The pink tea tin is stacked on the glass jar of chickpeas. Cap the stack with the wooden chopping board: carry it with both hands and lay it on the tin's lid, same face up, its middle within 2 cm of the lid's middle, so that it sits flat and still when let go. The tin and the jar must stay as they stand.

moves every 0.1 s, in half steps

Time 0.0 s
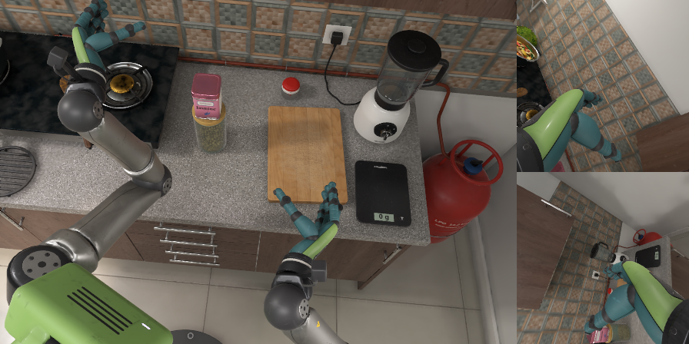C562 R532685336474496596591533526096t515488623i521606624m504606625r487607622l472604602e559749254 L440652415562491578577491437096t515512623i521394624m504394625r487393622l472396602e447739368

Lr500501500
R505510512496500498500t500505501i500495501m500495500r500495500l500497502 L512506503496500500500t500496501i500505501m500505500r500505500l500503502
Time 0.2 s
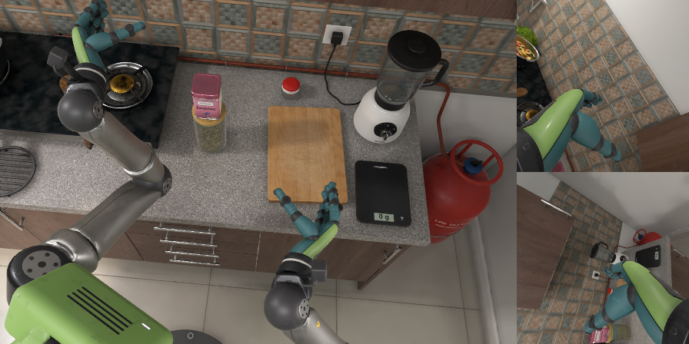C562 R532685336474497596591533526096t515488623i521605624m504606625r487607622l472604602e559749254 L440653415562492578577491437096t515512623i521394624m504394625r487394622l472396602e447739368

R515524529492498498500 L531516509490500502500
R527542549487496496500i500495501m500495500r500495500l500497502 L558530513483502503500t500496501i500505501m500505500r500505500l500503502e502506496
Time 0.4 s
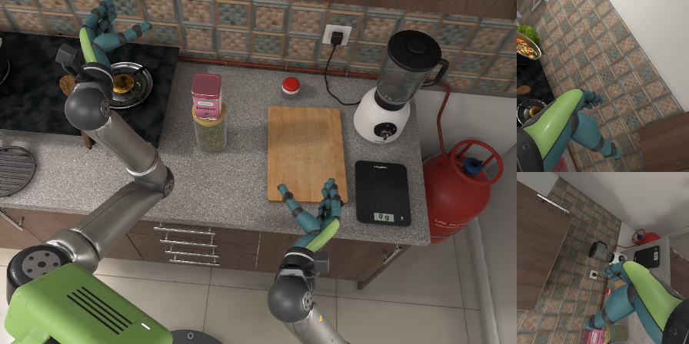C562 R533687339473499596591533526095t515492624i521601625m504603625r488603622l472602604e559749253 L443654416563494578577489437096t515509624i521399625m504397625r488397622l472398604e449739367

R536556562483496494500t500504500i500496500m500495500r500495500l500496502 L577544515476502504500t500495500i500504500m500505500r500505500l500504502e497510496
R538564568480496495500t500506501m500499500 L582556514471500504500t500493502i500503501m500501501e513512486
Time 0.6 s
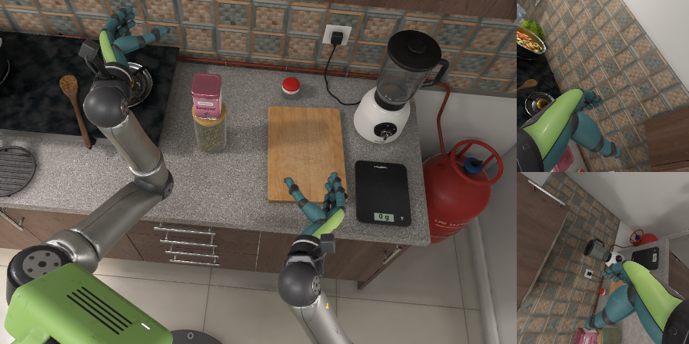C562 R537694345472506596591532525091t515494624i521599626m504600625r488600622l472600604e559750252 L451659418563502578577484438091t515507624i521401626m504400625r488400622l472400604e448740367

R539570566480496495500t500517502i500492501m500496500 L586562506471502504500t500480502i500509501m500504500e530514475
R539570561480496495500t500505501i500498500m500498500 L584564501473502505500t500496501i500502500m500501500e533516469
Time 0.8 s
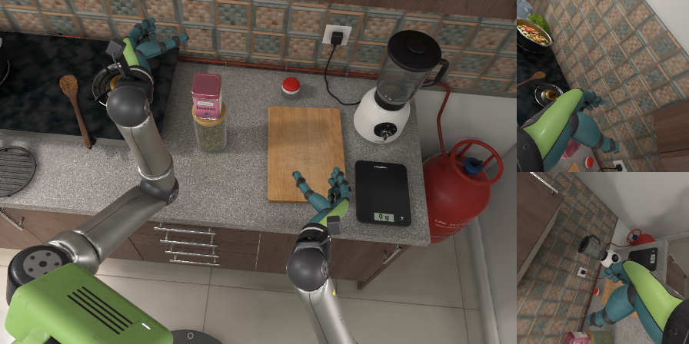C562 R542703354470516594591532524078t515503626i521594626m504598625r488598622l472598606e559750251 L462668419563513576577477440077t515496626i521406626m504402626r488402622l472402606e451742364

R537568556480496495500t500497499i500501500 L580568499475502506500t500487501i500507501m500505500e532520467
R536566553481496493500 L578572496476502504500t500510498i500496499m500500499l500499500e528524465
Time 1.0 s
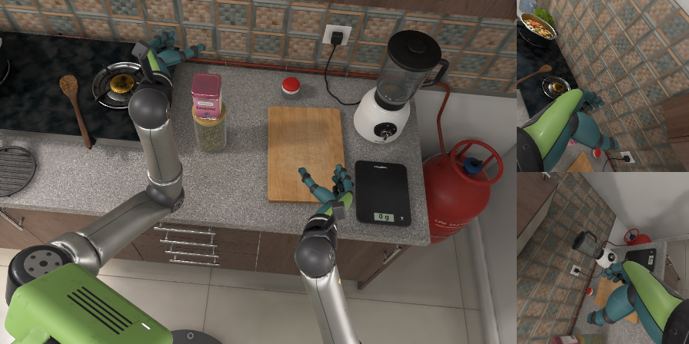C562 R546711360469523592592532523081t515500625i521596626m504597625r488598622l472598606e559750251 L471676419563521575577473442073t515493627i521408627m504404626r488402622l472402606e455744360

R535566551483496494500 L575574492476502504500i500496499m500500499l501500500
R533566547482496496500 L570578490476502504500m500498500
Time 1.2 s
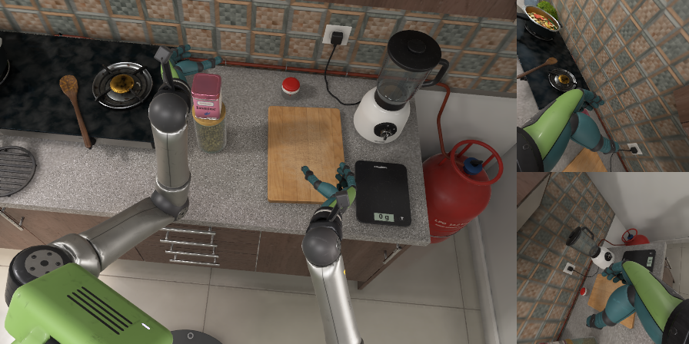C562 R549719366467530590592532523085t515497624i521597626m504597625r488598622l472598606e559750252 L479685418563529572577469445083t515501625i521404626m504403625r488402622l472402606e458747356

R533566543482496496500t500499500 L569580487477502502500
R530562539485496495500e500492509 L565580485479502503500l500499500e512528466
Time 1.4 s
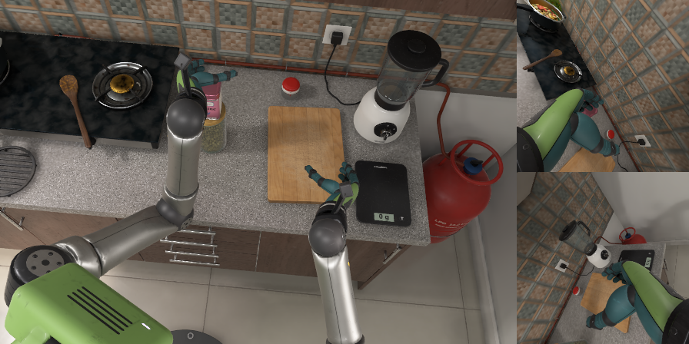C562 R553726370466536587592532522086t515496624i521597626m504597625r488598622l472598606e558750253 L487694416563535569577465447086t515503625i521403625m504402625r488402622l473403606e461750351

R528560538485498495500e501490512 L563582484480500504500e493528483
R529562536485498495500 L562586483479500503500e487528485
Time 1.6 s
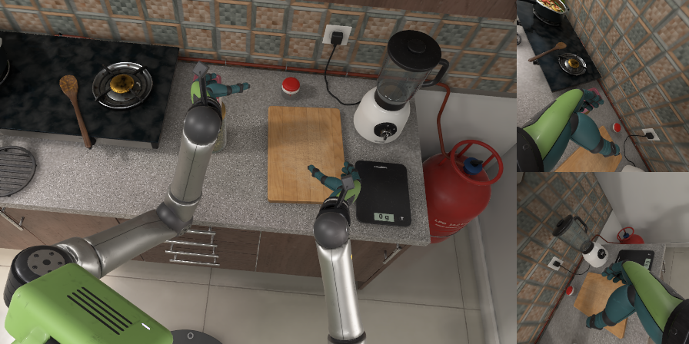C562 R556733374466542585593531522086t515496624i521597626m504597625r488598622l472598606e558749254 L493704415562541567578462450086t515503625i521403625m504402625r488402622l473402606e460753349

R528562534485498495500 L558588482479502503500e486526487
R529562532485498495500 L557588479479502503500e490526484
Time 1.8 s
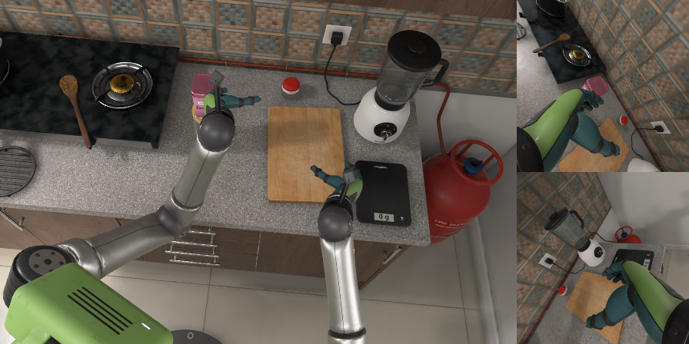C562 R559740378466547582593530521086t515496624i521597626m504597625r488598622l472598606e558748256 L500713412562547563578459453086t515503625i521403625m504402625r488402622l473402605e459756348

R527558531487496496500 L552590481480502504500e486524487
R525560530487496496500 L551592478480502504500e488524483
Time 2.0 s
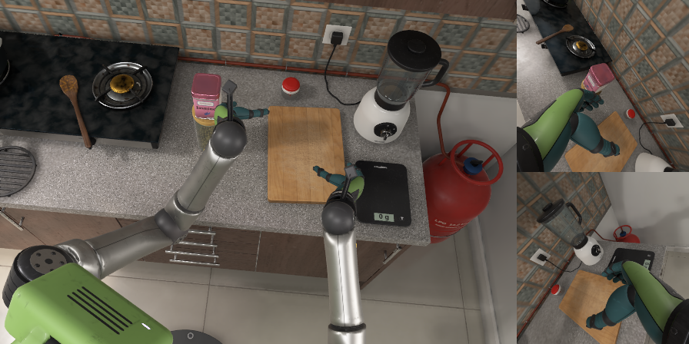C562 R562747381465552578593530521086t515496624i521597626m504597625r488598622l472598606e557747258 L505724410562552559579457456086t515503625i521403625m504402625r488402622l473402605e457758346

R527560527487498496500 L549592477481502502500e488522483
R525560526485498495500 L547594476479502501500e492522480
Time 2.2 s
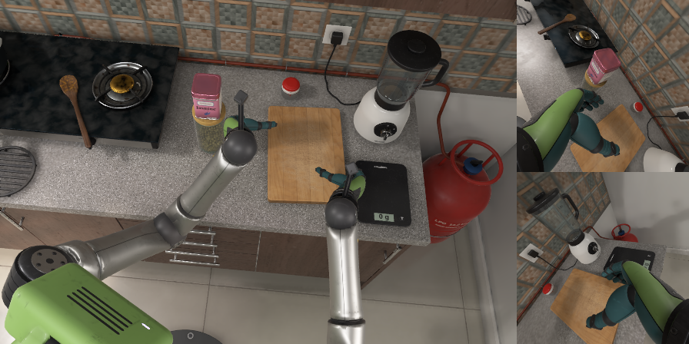C562 R565754384466556575593530521086t515496624i521597626m504597625r488598622l472598606e556747260 L511734407562556555579454459086t515503625i521403625m504402625r488402622l473402605e456761344

R525560526485498495500 L542594478479502503500e488520488
R525560526487498496500 L540592477481502502500e488518488
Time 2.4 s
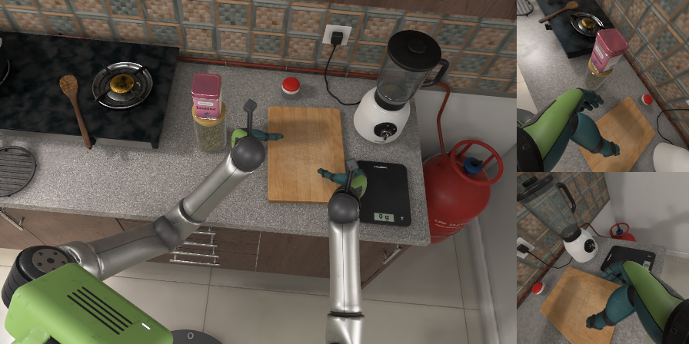C562 R567760387466561571594529520086t515496624i521597626m504597625r488598622l472598606e555746263 L515745405561561550579452462086t515503625i521403625m504402625r488402622l473402605e455763342

R526560524487498496500 L538596476481502502500e485518490
R527560522487498496500 L536598476480502504500e492518485
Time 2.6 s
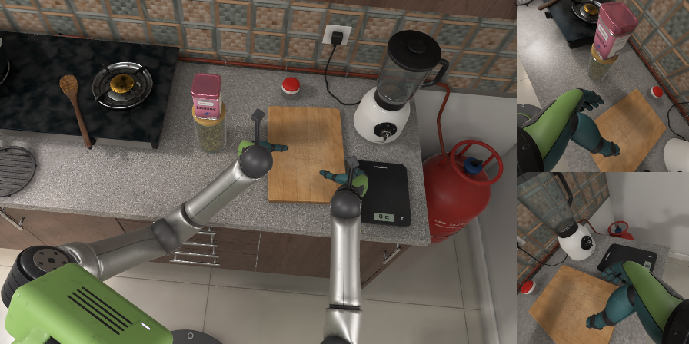C562 R570767389466565568594529520086t515496624i521597626m504597625r488598622l472598606e554745267 L519756402561565546579450465086t515503625i521403625m504402625r488402622l473402605e454765341

R525560521487496496500 L534598476480502504500e490514488
R523558520487496496500 L531592477481502502500e490512493
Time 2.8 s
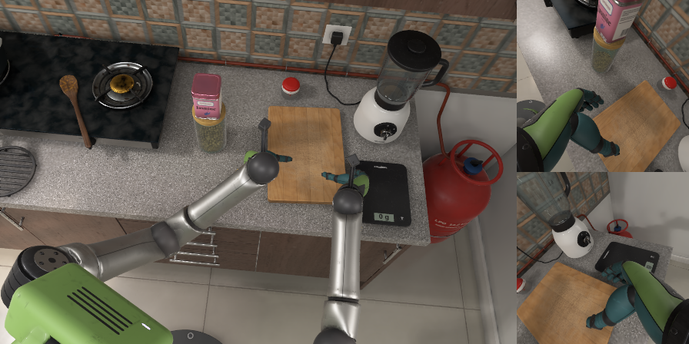C562 R573774391466569564594528520086t515496624i521597626m504597625r488598622l472598606e552743270 L523766400560569541580449468086t515503625i521403625m504402625r488402622l473402605e453767339

R523554518487498496500 L525586481483502503500e495512487
R518546513488500497500 L519570485486502502500e498508490
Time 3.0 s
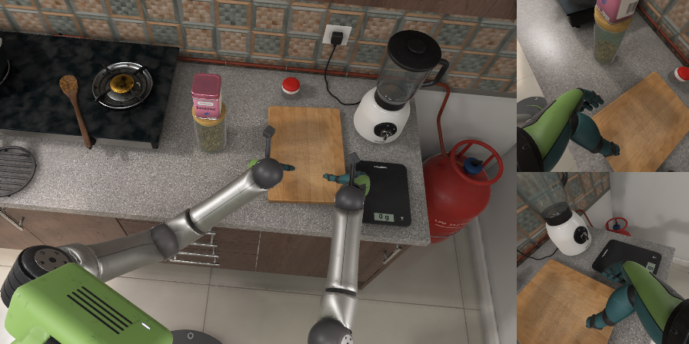C562 R575780393466572560594528519086t515496624i521597626m504597625r488598622l472598606e549741274 L525776397559572536580448471086t515503625i521403625m504402625r488402622l473402605e452768338

R515534510492500498500 L515552487488502501500e492502503
R508518506496500498500 L508532493e491500509
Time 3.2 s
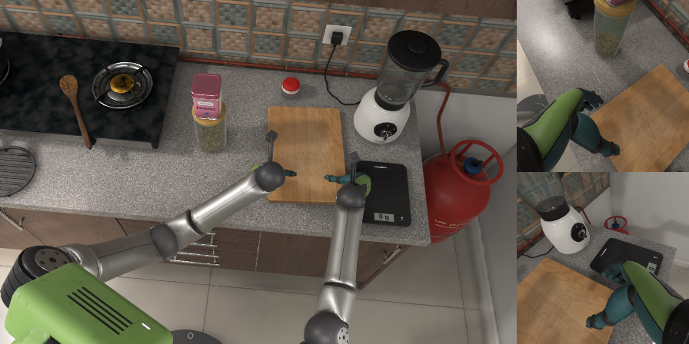C562 R577783394466574558594528519086t515496624i521597626m504597625r488598622l472598606e547740278 L526781396559573533580447473086t515503625i521403625m504402625r488402622l473402605e452768338

R504508502498500499500 L503512499497500501500
R500502500
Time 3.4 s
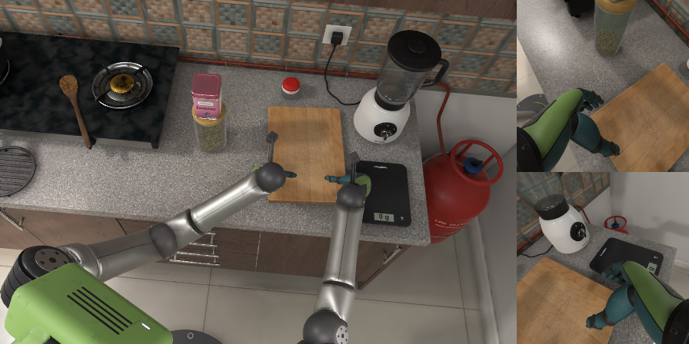C562 R577783394466574558594528519086t515496624i521597626m504597625r488598622l472598606e547739278 L527781396559573533581447473086t515503625i521403625m504402625r488402622l473402605e451768339

L501498498
hold
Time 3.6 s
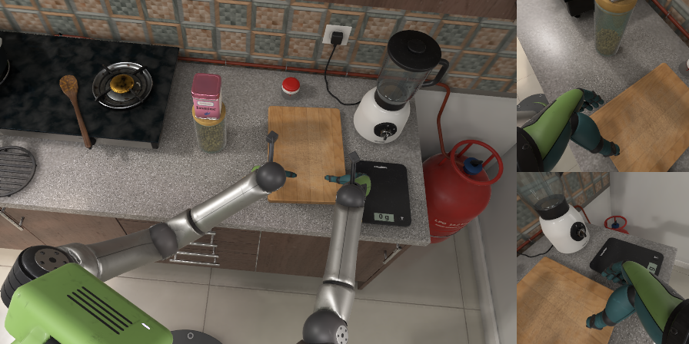C562 R577783394466574558594528519086t515496624i521597626m504597625r488598622l472598606e547739279 L527781396559574533581447473086t515503625i521403625m504402625r488402622l473402605e451768339

R500508500 L497508501
R497522501499500497500 L491522505
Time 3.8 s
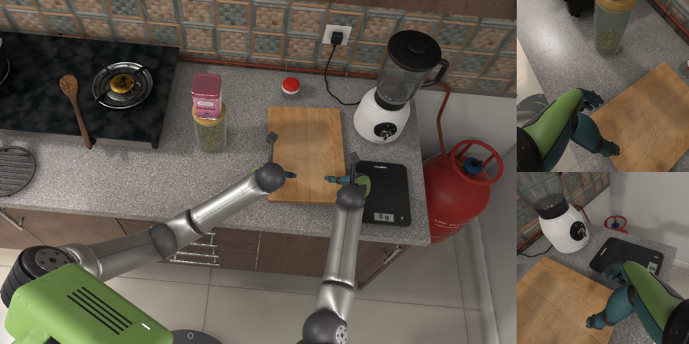C562 R577784394467574558594528519086t515496624i521597626m504597625r488598622l472598606e547739279 L526782396559574533581447473086t515503625i521403625m504402625r488402622l473402605e451768339

R496534500 L486534506
R494538499501502498500 L484538505
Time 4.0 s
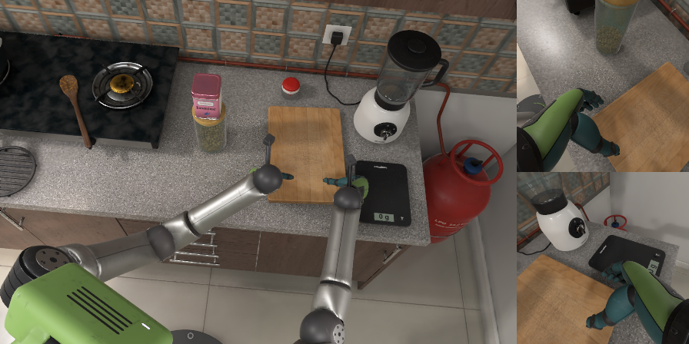C562 R576787394467575558595527519086t515496624i521597626m504597625r488598622l472598606e545740279 L525786397559574533581447473086t515503625i521403625m504402625r488402622l473402605e449770338

R496546500501502498500 L489544504
R497556501 L495554502
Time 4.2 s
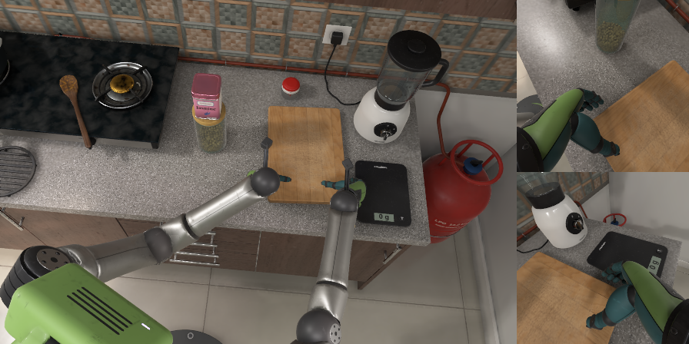C562 R576792394468575558595526518086t515496624i521597626m504597625r488598622l472598606e544742279 L524790397559574533581447473086t515503625i521403625m504402625r488402622l473402605e447772337

R500554500 L499552502
R501540498 L500540500e488508497
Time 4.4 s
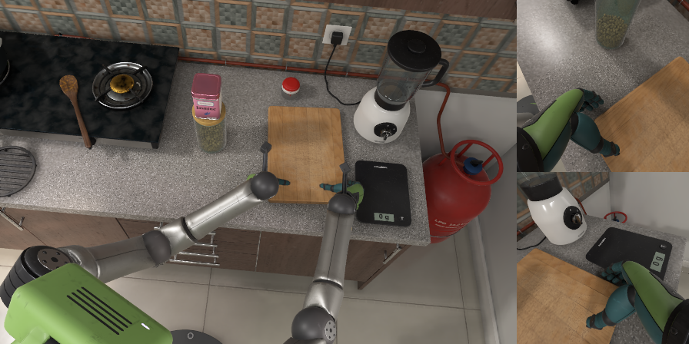C562 R575798395468575558595526519086t515496624i521597626m504597625r489595622l472598606e541743281 L523797397559574533581447473086t515503625i521403625m504402625r488404621l473402605e446773336

R502530496 L500522500
Rr498505499 L502516501
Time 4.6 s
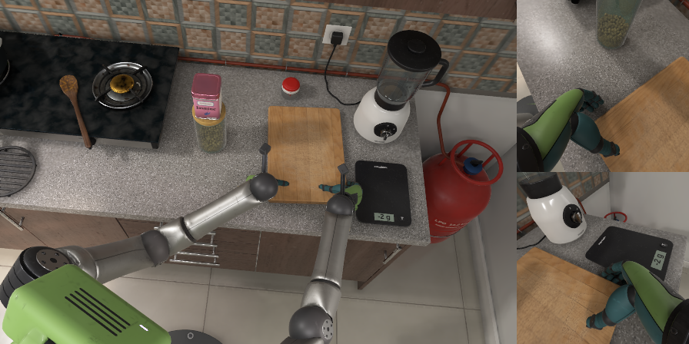C562 R575799395469575559595525518085t515496624i521597626m505595625r490593622l472598606e540743282 L523797397559574533581448473086t515503625i521403625m504402625r490407621l473402605e445773336

Rm499502500r497506499 Lr498494500
R504516497m499503500r496508499 L504512500499500497500r497493500
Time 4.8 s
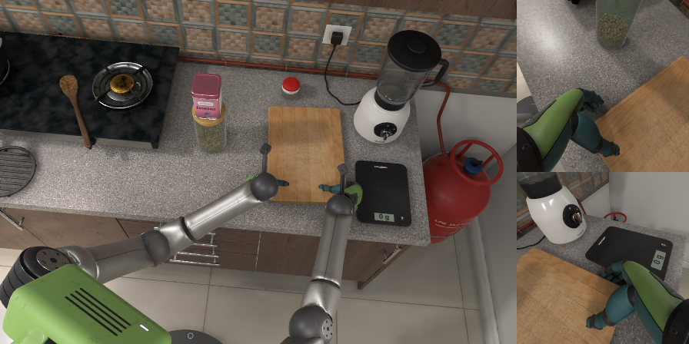C562 R575799395470575559595524518085t515496624i521597626m505595625r490593622l472598606e540743282 L523798397558574533581448473086t515503625i521403625m504402625r490407621l473402605e445773336

Rr496509499 Lr497492500
Rm499504500r495510499 Lr496491500
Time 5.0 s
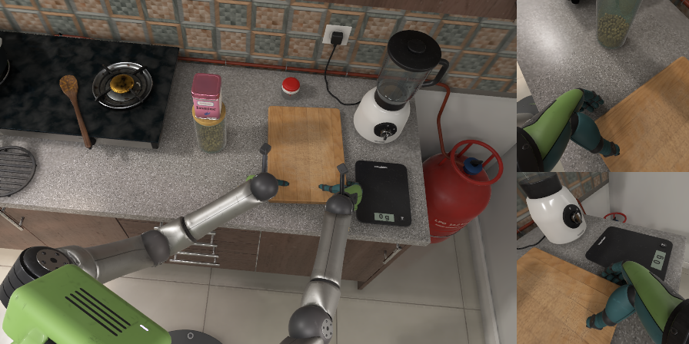C562 R575799395470575559595524518085t515496624i521597626m504596626r489593622l472598606e540743282 L523797397559574533581448474086t515503625i521403625m504402625r490407621l473402605e445773336

R494510495r495511499 L515506501r495490500
R478502496 L531498500r495489500
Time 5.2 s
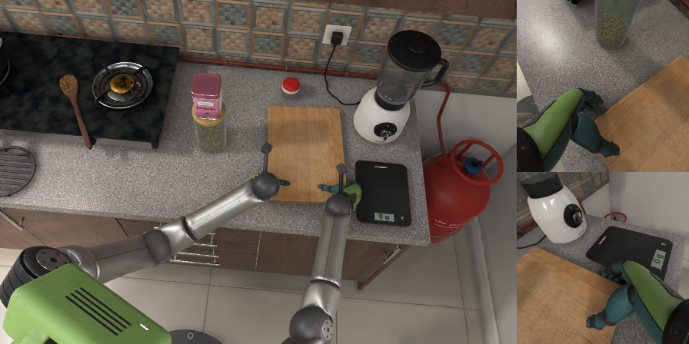C562 R574799395470575558595524518087t515496624i521597626m504599626r489598621l472598606e540743281 L524797398558574533581448474086t515503625i521403625m504402625r488402621l473402605e446773336

R466498497m500501500r494509499 L544496497r495491500
R456500499m500497500 L551502496e530478506
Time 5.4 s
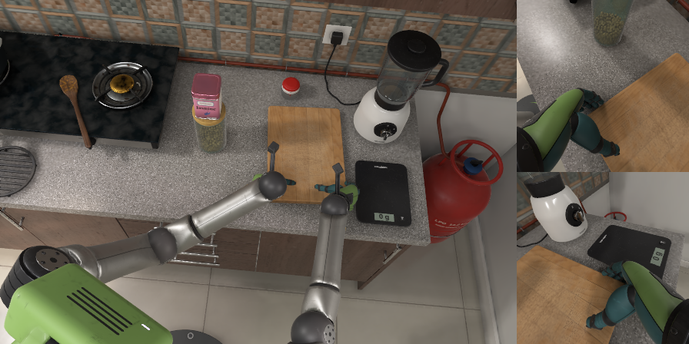C562 R571798394470575558595524518091t515496624i521599625m503606625r486606620l472599605e541745279 L529796397558575533582448474088t515503625i521401625m504400625r487395620l473402605e450771336

R458504495m500493500r497500500l501499501 L539506493r497501501e518484509
R468504489500500504500i499496501m500487501r498496501l500498501 L526506484i500505501m500506501r498503501e500498504
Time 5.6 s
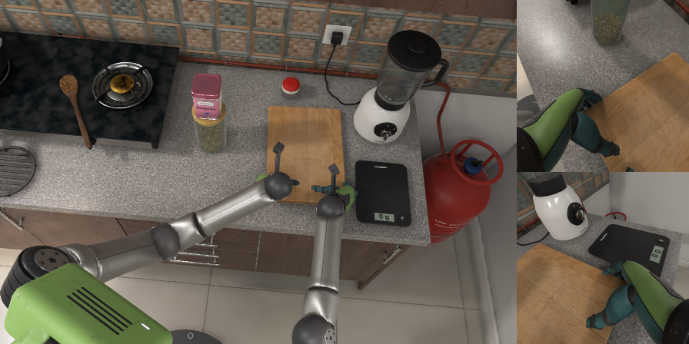C562 R569798393471576558596523518095t515496624i522603624m504611623r485609619l472603603e542747277 L530796397556575534583450475095t515504625i522394623m505393624r486393621l473402605e452768338

R473504469i499493501m500482501r499492502 L518506460i500510503m500511502r498505502e489512490
R473504442499502506500i499492501m500479501r499490502l500494503e533536434 L513506433498506490500i499512503m499515502r498506502
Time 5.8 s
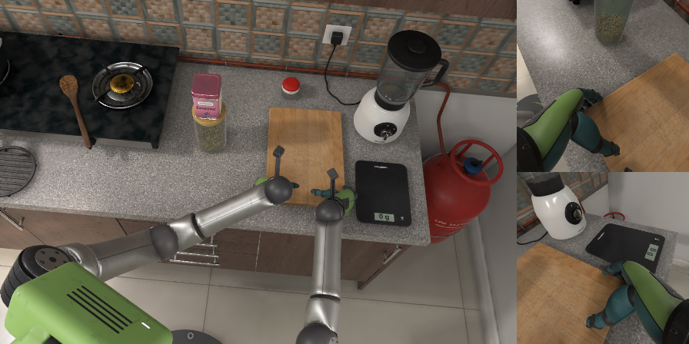C562 R569798390471576559596523518095t515496624i522602624m504611623r485609619l472602604e544750273 L530796395556575535583450474096t515504625i523394623m506392624r487393620l473402605e451769338

R472504426499504506500i499491501m500477501r500488503l501494503e535540419 L510506416i497514504m498517502r498508502
R470504421i498491501m500475501r500486503l501495502e530538417 L511504410495506491500i497517504m498520502r497509502
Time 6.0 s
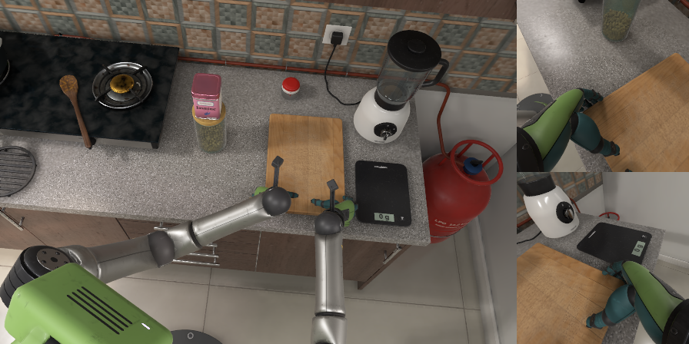C562 R568798380473576559596523515093t515496624i522600624m505608623r485606620l472598606e548754264 L529796385556575534582451473095t515504625i523394623m505392624r487394621l473402605e449772335

R468502424501502507500i498491502m500474501r501486503e524532420 L512504412495506491500i496518504m498521502r497510502e485524466
R466502423i499491502m499473501r501485502 L513502410496506489500i496519503m498522501r498512502e485522468
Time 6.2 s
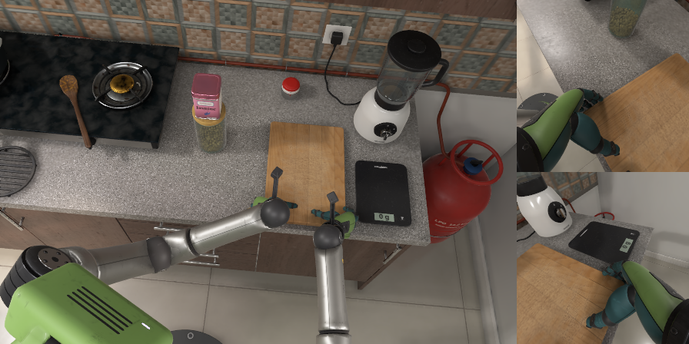C562 R568798373474576559596522514092t515496624i521600624m504607624r485605620l472598606e552757255 L528796379556576533582451472094t515504625i523395624m505394624r487395621l473402605e447774332

R464502424500500509500i499491502m499472500r502484502l501496502 L513502410496506489500i496520503m498523501r499513502e486520473
R463502426500500509500i499491502m500471500r502484502l501495502 L513500410496506489500i496520503m498524501r499513501e490518471
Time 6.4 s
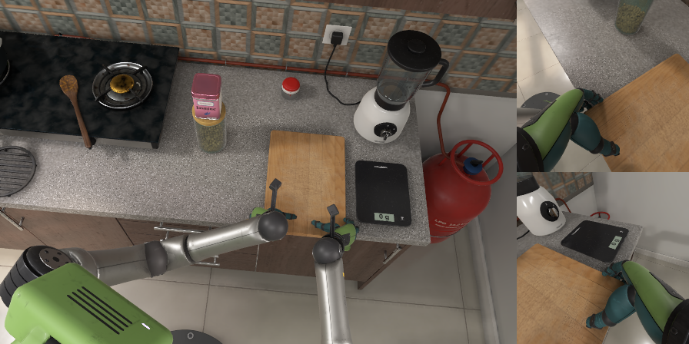C562 R567798362475576560597523512090t515496624i521598625m504605624r485604621l472597606e554759246 L527796368557576533582451470092t515504625i522398624m504396624r486398621l473402605e445776330

R462502428501500507500m500470500r502483502l501496502 L515498414496506489500i497521502m499524500r500513501e492514476
R460502431501500507500m500469499r502482502l500499501 L516498417495506488500i497521502m499524500r501513501e494512475
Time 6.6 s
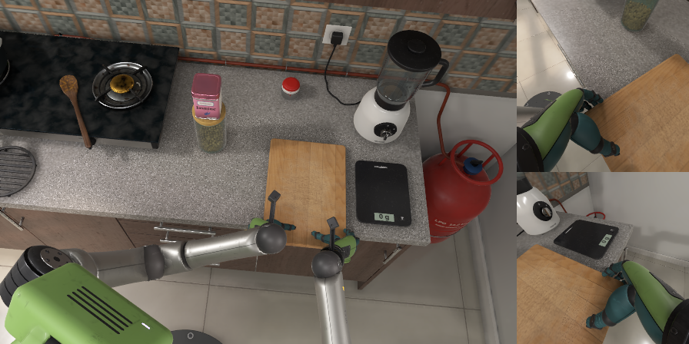C562 R567798356476576560597522511090t515496624i521597626m504604624r486603621l472596607e556761238 L526797362557576532582451470091t515504624i521399624m503397625r485399621l473402605e444778328

R459500442500500509500i500492501m500469499r503482501 L518498427495506488500i497521502m500525500r501513501e496508480
R461500456m500468498r503481501 L519496438i498521502m500525500r502513501e500506487
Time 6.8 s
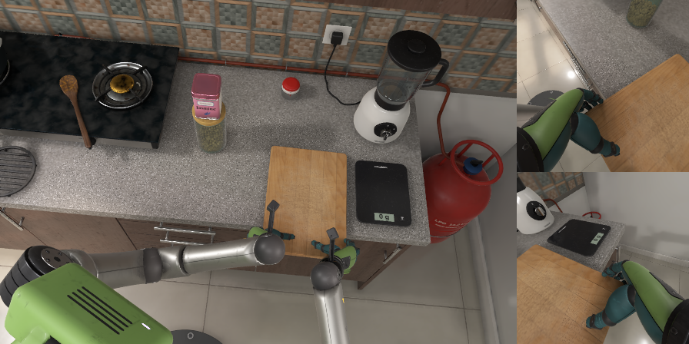C562 R566798347477576560597522509089t515496624i521597626m504603625r486602621l472596607e557761231 L525797354557576531582451469089t515504624i521400625m503399625r485401621l473402605e443779326

R488496474m500467498r503481501l501500500 L495490460496506489500i498521502m500525499e483514480
R529486490m500466497r503481501l501501499 L457482483i498521502m500526499e458532455
